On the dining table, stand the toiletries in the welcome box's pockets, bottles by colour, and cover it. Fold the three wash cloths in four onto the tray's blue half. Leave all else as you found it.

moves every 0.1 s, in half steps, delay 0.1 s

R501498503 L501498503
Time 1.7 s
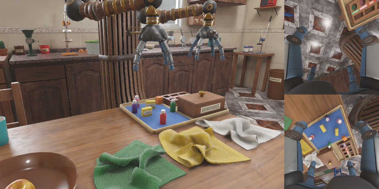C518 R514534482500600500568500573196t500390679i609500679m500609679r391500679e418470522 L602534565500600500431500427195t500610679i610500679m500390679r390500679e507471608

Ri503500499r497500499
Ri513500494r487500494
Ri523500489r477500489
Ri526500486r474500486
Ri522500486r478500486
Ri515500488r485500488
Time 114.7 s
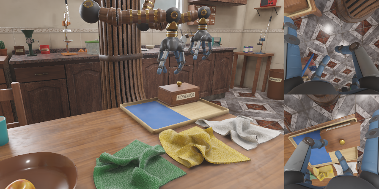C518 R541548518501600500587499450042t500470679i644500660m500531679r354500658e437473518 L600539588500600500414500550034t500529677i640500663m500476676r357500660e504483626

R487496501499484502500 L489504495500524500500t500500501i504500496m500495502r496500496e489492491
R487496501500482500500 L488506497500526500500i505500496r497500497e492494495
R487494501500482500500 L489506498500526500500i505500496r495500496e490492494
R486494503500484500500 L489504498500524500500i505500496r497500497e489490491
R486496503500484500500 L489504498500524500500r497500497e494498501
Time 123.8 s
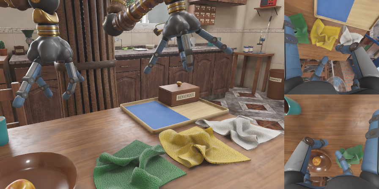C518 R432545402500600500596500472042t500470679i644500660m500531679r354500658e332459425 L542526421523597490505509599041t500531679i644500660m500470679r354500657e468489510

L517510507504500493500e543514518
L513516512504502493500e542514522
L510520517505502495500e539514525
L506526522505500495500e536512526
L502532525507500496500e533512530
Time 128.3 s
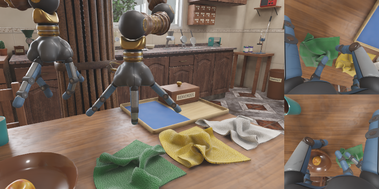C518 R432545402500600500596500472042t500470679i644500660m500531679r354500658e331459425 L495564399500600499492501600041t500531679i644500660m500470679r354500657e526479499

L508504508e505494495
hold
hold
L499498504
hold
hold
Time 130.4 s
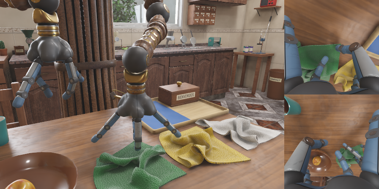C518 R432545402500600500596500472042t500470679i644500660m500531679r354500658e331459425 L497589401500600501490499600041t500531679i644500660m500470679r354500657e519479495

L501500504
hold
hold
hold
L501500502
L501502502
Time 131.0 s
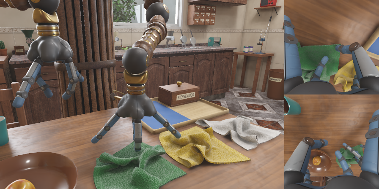C518 R432545402500600500596500472042t500470679i644500660m500531679r354500658e331459425 L497589401500600500490500600041t500531679i644500660m500470679r354500657e519479495

L501504502
L499504502
L499504504
Lm500499501
L501502504
Lt500498500i502500498m500501501
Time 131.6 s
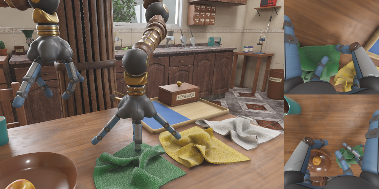C518 R432545402500600500596500472042t500470679i644500660m500531679r354500658e332459425 L497590401500600500490500600041t500531679i644500660m500470678r354500657e519479494

Lt500493497i501500499m500509496r503500502
L499504504t500485493i497500502m500521490r506500505
Lt500482491i494500505m500526486r508500506
Lt500489495i492500506m500516492r508500506
L501500504t500498500i494500504m500503500r508500506
L501502504t500515508i511500491m500480512r493500494
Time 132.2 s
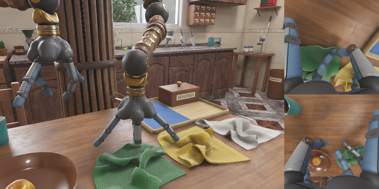C518 R432545402500600500596500472042t500470679i644500660m500531679r354500658e332459425 L497591401500600500490500600000t500513670i635500667m500494667r361500663e518479494

Lt500514508i512500491r490500492
L501502502t500507505i515500488m500488507
L501506504t500504504i505500496m500492505r496500497
Li504500496m500491505
L501506504t500507503m500490505r501500501
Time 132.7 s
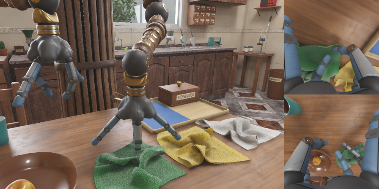C518 R432545402500600500596500472042t500470679i644500660m500531679r354500658e332459425 L497591401500600500490500600017t500518675i644500660m500482675r353500657e518478494

L501504504t500506504m500493505
Lt500501501i502500498m500500501r502500502
Lt500495498i499500501m500508496r505500505
Lt500490495i495500504m500515491r507500506
Lt500490495i493500505m500515491r508500507
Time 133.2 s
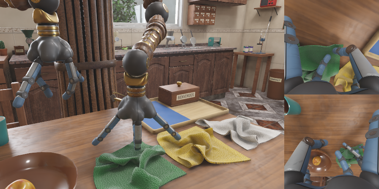C518 R432545402500600500596500472042t500470679i644500660m500531679r354500658e332459425 L497591400500600500490500600013t500517675i641500662m500484675r355500659e518478494

Lt500488493i493500506m500518488r508500506
Lt500492496i492500506m500512493r508500506
L499502504t500494497i492500505m500508495r508500506
L501498502t500509506i512500490m500488508r491500493
L501496502t500501502i510500492m500499503r496500496
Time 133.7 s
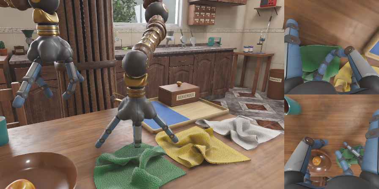C518 R432545402500600500596500472042t500470679i644500660m500531679r354500658e331459425 L497591401500600500490500600000t500509672i631500670m500495669r364500666e518478494

Lt500492497i503500498m500509496r498500498
Lt500488494i492500506m500518490r505500504
Lt500489495i492500506r505500504
Lt500493497i492500505m500511494r505500504
Lt500497499i492500505m500506497r505500504
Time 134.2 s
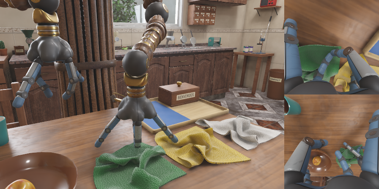C518 R432545402500600500596500472042t500470679i644500660m500531679r354500658e331459425 L497591401500600500490500600000t500508674i633500668m500494673r365500667e518479494

Lt500499500i492500505m500505498
Lt500500501i492500505m500503499r505500503
Lt500501501i495500503m500502500r503500502
L499496504t500493496i499500500m500512493r499500499
L499486504t500487491i502500498m500521485
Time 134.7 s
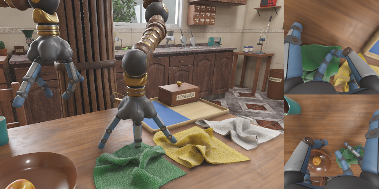C518 R432545402500600500596500472042t500470679i644500660m500531679r354500658e332459425 L497591400501600500490500600000t500508675i622500675m500492675r371500671e518478494

L501486504t500493494i506500496m500513490r496500497
L501492502t500514502i514500491m500489500r491500493
Lt500533505i516500489m500467504r482500486
Lt500535504i516500489m500469505r484500487
Li512500491m500469505r488500490
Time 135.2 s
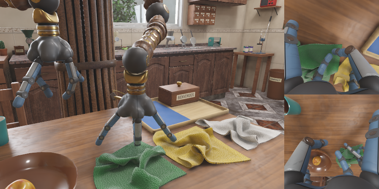C518 R432545402500600500596500472042t500470679i644500660m500531679r354500658e331459425 L497589401500600500490500600031t500529679i636500665m500478675r364500666e519479495

Li508500494r494500494
Lm500491501
Lr498500498
L502498501
L502496501
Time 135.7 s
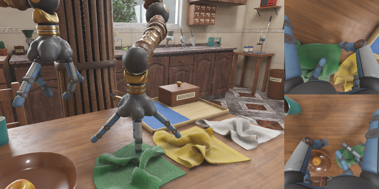C518 R432545402500600500596500472042t500470679i644500660m500531679r354500658e331459425 L497589400500600500490500600070t500545679i645500658m500456679r354500657e519479495

L501494498
L501496498
L503496497
L503494497
L501494496
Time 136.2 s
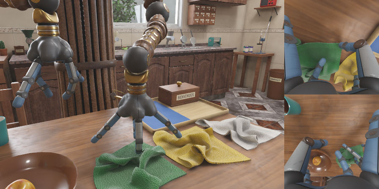C518 R432545402500600500596500472042t500470679i644500660m500531679r354500658e331459425 L497588399500600500490500600070t500545679i645500659m500456679r354500657e519478494

L501496498
L502494499
L505494497
L503496497
L503496497
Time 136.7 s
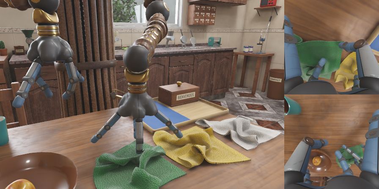C518 R432545402500600500596500472042t500470679i644500660m500531679r354500658e331459425 L498587398500600500490500600070t500545679i645500659m500456679r354500657e519477492

L503498497
L502500499
L500504500
L499504502
L501504504
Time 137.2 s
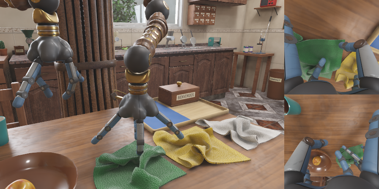C518 R432545402500600500596500472042t500470679i644500660m500531679r354500658e331459425 L498588396500600500490500600070t500545679i645500659m500456679r354500657e518476490

L501504504
hold
L501500502
hold
hold
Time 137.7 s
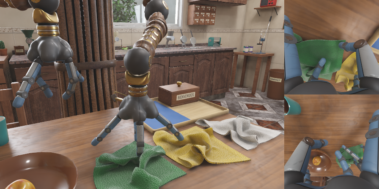C518 R432545402500600500596500472042t500470679i644500660m500531679r354500658e331459425 L498589396500600500490500600070t500545679i645500659m500456679r354500657e518476490

hold
L499500504
hold
L501500504
L501500502
L501502502
hold
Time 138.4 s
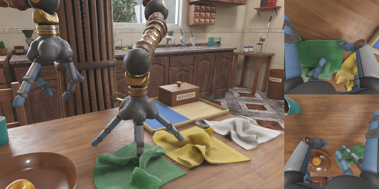C518 R432545402500600500596500472042t500470679i644500660m500531679r354500658e331459425 L498589396500600500490500600070t500545678i645500659m500456679r354500657e517476490

hold
L501500504
L501502504t500499500m500501500
Lt500496499i499500501m500506498r503500503
Lt500493498i494500505m500510497r506500505
Li490500508m500510497r508500506
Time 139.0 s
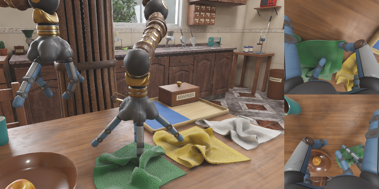C518 R432545402500600500596500472042t500470679i644500660m500531679r354500658e331459425 L498590396500600500490500600065t500543678i645500659m500458678r355500658e517476490

L499502502t500495499r508500506
Li492500506r508500506
Lt500499501i492500506m500500501r508500506
Lt500501501i493500505m500498502r508500505
Lt500502501i498500501m500497502r507500505
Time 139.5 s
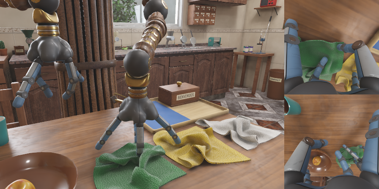C518 R432545402500600500596500472042t500470679i644500660m500531679r354500658e332459425 L498590396500600501490499600052t500537677i631500670m500465676r366500667e517476489

Li504500497
L501502504i507500495r501500501
Lt500503502i516500488m500496502r486500489
Lt500502501i512500490m500498501r486500490
Lt500499500i505500496m500503500r493499495
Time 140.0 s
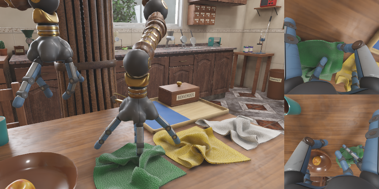C518 R432545402500600500596500472042t500470679i644500660m500531679r354500658e332459425 L498590396501600500490500600054t500538677i640500663m500464677r362500663e517476489

L499502504t500496499i493500505m500508498r507500505
Li492500506r508500506
Lt500496499i492500506r508500506
Lt500497499i492500505m500504499r508500505
Lt500497499i492500505r508500505
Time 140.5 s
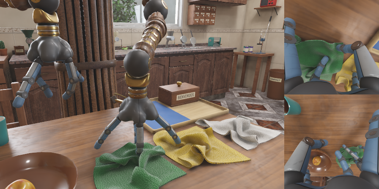C518 R432545402500600500596500472042t500470679i644500660m500531679r354500658e332459425 L498590396500600501490499600042t500534676i635500666m500471675r364500665e517476489

Li492500505r508500505
L501502502t500498500i492500505m500502500r508499505
Li492500505r508499505
Li491500504r508499505
Lt500498501i492500504m499502500r508499505
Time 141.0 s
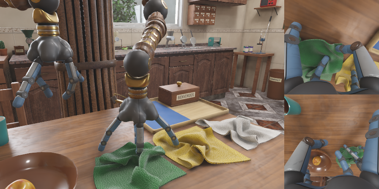C518 R432545402500600500596500472042t500470679i644500660m500531679r354500658e332459425 L498590396501600501490500600036t500530676i623500673m501474675r371500670e517476489

Li494500503r508500505
L499502504t500498500r509500505
Lt500498500m500503500
Lt500498500r509500505
hold
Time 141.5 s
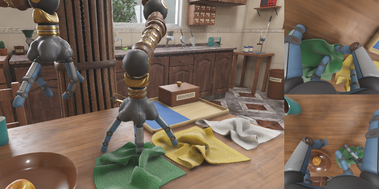C518 R432545402500600500596500472042t500470679i644500660m500531679r354500658e332459425 L498590396501600501490500600031t500528676i616500677m500477675r374500672e516475489

Lt500498500m500503499
Lt500498500r508499504
hold
Lt500498500m500502500
Lr508500504
Lm500502500
Lm500501500
Lt500501501i502500499m500498501r507500503
Lt500502502i506500497m500496502r503500501
Lt500503502i510500495m500495503r498499499
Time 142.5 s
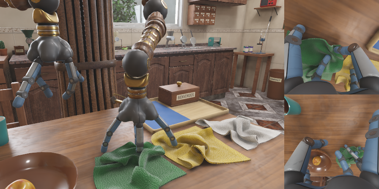C518 R432545402500600500596500472042t500470679i644500660m500531679r354500658e332459425 L498590396502600501490500600024t500524676i617500676m500480675r376501673e516475489

Li512500493m500497502r494499497
Lt500499500m500503499
L501502504t500497499i500501500m500506498r503500502
Li494500504r508500504
Li493500504r508500505
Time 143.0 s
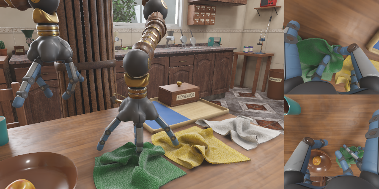C518 R432545402500600500596500472042t500470679i644500660m500531679r354500658e332459425 L498590396501600501490500600021t500522676i627500671m500481675r371500670e517476489

Lt500498500i492500504m500502499r509500505
L499502504i494500503m500502499
Li495500502
Lt500499500r508500504
Li498500501m500502500
L499504504r508500504
